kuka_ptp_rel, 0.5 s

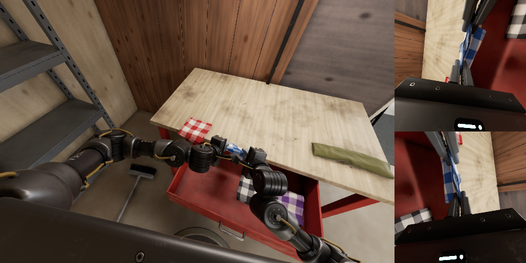R joints 12 19 -55 128 55 -67 -86, 498 -123 905, 81 20 -54, 57 -12 81, 5. L joints 52 20 -88 114 -5 -69 -4, 514 -41 906, 70 -43 -56, -57 12 -81, 4. Torso joints 766. Base. Camera 125 14 1457, 63 12 -77, 18 -98 0

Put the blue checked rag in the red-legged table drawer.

R: PTP_REL {A1 2.10, A2 8.87, A3 2.86, A4 -6.17, A5 -37.54, A6 1.65, A7 42.30}
R: GRIP(2.7)
L: PTP_REL {A1 -4.41, A2 -2.81, A3 5.13, A4 -8.27, A5 -9.34, A6 5.00, A7 3.78}
L: GRIP(2.5)
SET_torso({t1 1.0})
